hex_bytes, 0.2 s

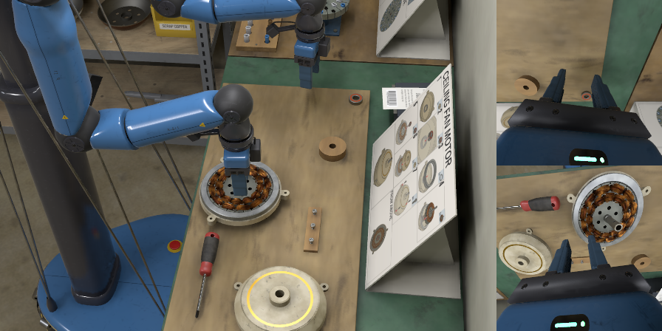R -89 1282 1145, 0 100 1, 4 -1 100, 34. L 73 1327 1525, 0 100 0, 33 0 94, 50. Base. Camera 1436, -4 73 68, 100 6 0

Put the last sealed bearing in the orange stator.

7A25E77E58057EF7AAA3F62D8BA8C7800800800769800800800
